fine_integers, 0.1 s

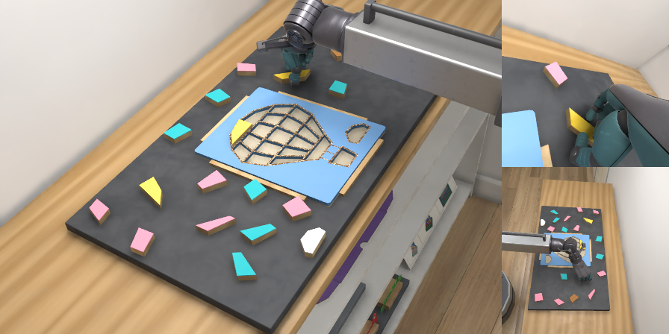R 847 -258 32, -1 0 -100, 53 -85 0, 7, tips 17 29 104, 18 67 105, 6 36 87, -9 32 78, -19 33 70. Base. Camera 404 806 830, 35 -65 -68, -91 -40 -8
84684,-25836,3213,-30175,-8645,88,746,1734,2909,10418,1787,6693,10544,625,3617,8674,-864,3185,7813,-1856,3268,7031,0,0,0

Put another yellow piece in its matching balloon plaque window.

84686,-25834,3084,-30173,-8646,91,570,1734,3109,10418,1787,6493,10544,621,3632,8697,-864,3176,7764,-1824,3295,7067,0,1,1
